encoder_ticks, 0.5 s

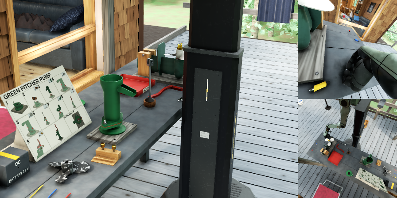R joints -12 4 65 42 -57 -59, 455 219 783, -20 14 -97, 57 82 0, 1, tips 23 40 128, 25 67 131, 8 54 78, -13 50 69. Torso joints 843. Base. Camera -2186 -587 1761, 85 37 -38, 41 -91 1
1916,2098,2790,2525,1404,1379,1,23,40,128,25,67,131,8,54,78,-13,50,69,843,0,0,2048

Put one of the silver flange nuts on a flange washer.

1915,2055,2996,2446,1333,1606,0,23,45,127,26,64,129,8,54,78,-13,51,70,843,0,0,2048
